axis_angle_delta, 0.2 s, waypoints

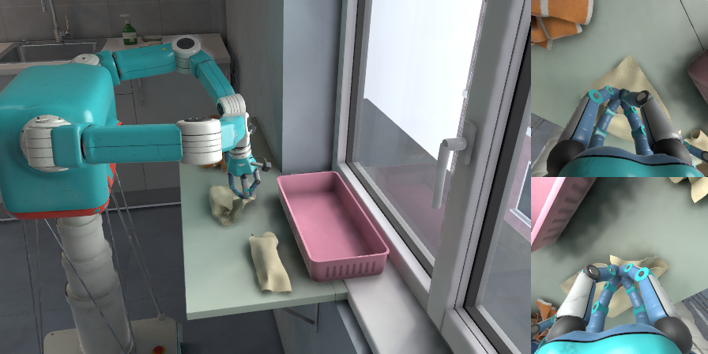R 489 -74 69, 10 0 -100, -100 0 -10, 7, tips 0 -9 123, 7 0 123, 0 11 123, -6 0 124. L 492 80 67, 9 0 -100, 100 -1 9, 0, tips 0 6 123, 8 0 123, 0 -6 121, -8 0 124. Base. Camera 335 -1285 768, 15 87 -47, 98 -18 -1

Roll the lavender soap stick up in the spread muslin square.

right position: 0.2 -0.2 -0.4; rotation: -0.25 0.97 0.00 0.6; gripper: 0.0; thumb: 0.0 2.1 -1.5; index: -3.2 0.0 -2.6; middle: 0.0 -3.1 -2.4; ring: 3.1 0.0 -2.7
left position: 0.4 -0.1 -0.3; rotation: -0.19 0.72 -0.66 0.7; gripper: 2.0; thumb: 0.0 1.5 0.0; index: 1.4 0.0 0.0; middle: 0.0 -1.6 0.2; ring: -1.4 0.0 -0.1
base: 0.0 0.0 0.0
